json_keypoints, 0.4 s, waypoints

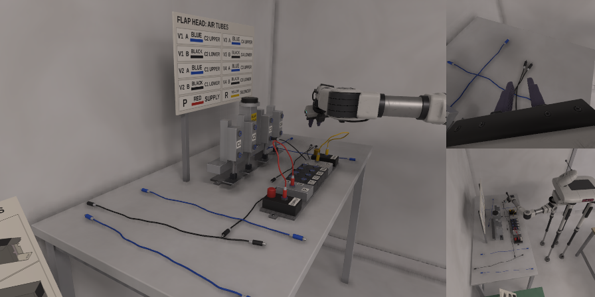R 794 -361 1002, 31 -62 -72, -82 -56 13, 29. Base. Camera 402 1074 1300, 51 -81 -28, -85 -53 1
{"arm": {"points": [756.5, -286.5, 1087.5, 814.0, -347.7, 998.5, 774.2, -374.8, 1004.6]}, "base": [0.0, 0.0, 0.000]}

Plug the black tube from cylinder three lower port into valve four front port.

{"arm": {"points": [815.6, -351.8, 1023.2, 852.8, -430.9, 937.4, 807.2, -445.8, 945.1]}}
